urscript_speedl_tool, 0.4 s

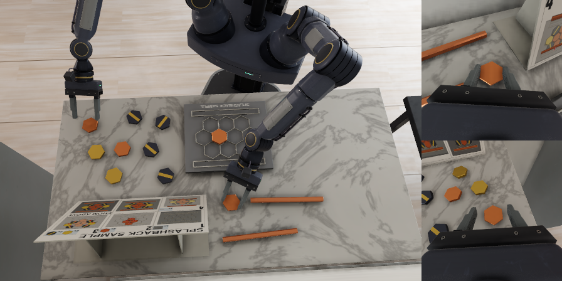R -424 1030 505, -4 64 -77, -100 0 6, 67. L 79 1069 218, -34 63 -70, -90 0 43, 49. Base. Camera 1091, 1 93 37, 100 -1 0

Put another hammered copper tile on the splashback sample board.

speedl(in_tool([-0.012, 0.005, 0.010, 0.00, 0.00, 0.00]), a=5) # right
rq_move(100) # right
speedl(in_tool([0.000, 0.000, 0.000, 0.00, 0.00, 0.00]), a=5) # left
rq_move(165) # left
set_base([0.000, 0.000, 0.000])
